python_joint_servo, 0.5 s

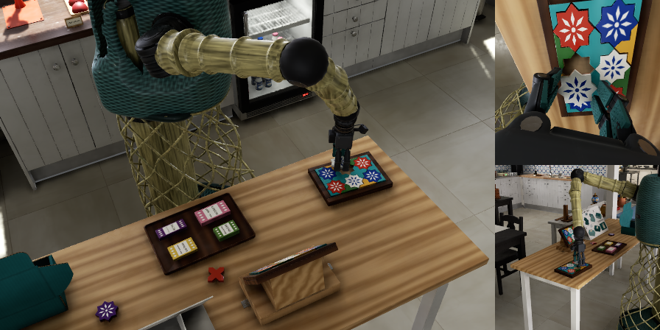R joints 110 22 36 114 -88 -41 68, 617 -88 855, -1 0 -100, 24 -97 0, 63. Torso joints 764. Base. Camera 757 -1415 2134, -25 67 -70, 95 29 -6
arm.servo_j([1.914, 0.379, 0.629, 1.985, -1.543, -0.720, 1.186])
arm.gripper.move(0.063)
torso.move(0.764)
base.move(0.000, 0.000, 0.000)

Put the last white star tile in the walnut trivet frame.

arm.servo_j([1.879, 0.350, 0.631, 1.924, -1.537, -0.702, 1.182])
arm.gripper.move(0.053)
